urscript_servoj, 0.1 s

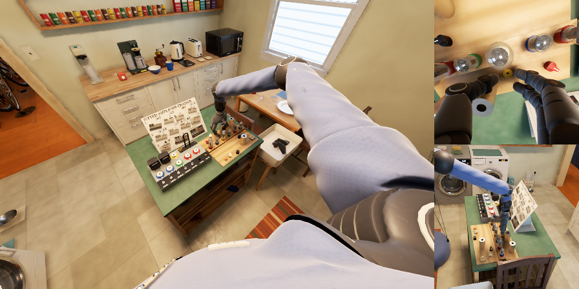R joints 89 27 -122 66 -60 12 36, 937 -280 913, -1 0 -100, -10 99 0, 29, tips 0 -27 176, 15 25 178, -15 25 178. Torso joints 901. Base. Head -17 49. Camera 150 -13 1717, 62 -20 -76, -29 -96 1
servoj([1.5538, 0.4686, -2.1259, 1.1452, -1.0404, 0.2117, 0.6366])
rq_move(206)
set_thumb([0.000, -0.027, 0.176])
set_index([0.015, 0.025, 0.178])
set_middle([-0.015, 0.025, 0.178])
set_torso([0.901])
set_base([0.000, 0.000, 0.0000])
set_head([-0.2944, 0.8473])

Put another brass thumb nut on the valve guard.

servoj([1.5331, 0.4602, -2.1265, 1.1234, -1.0284, 0.2091, 0.6288])
rq_move(205)
set_base([0.000, 0.000, -0.0001])
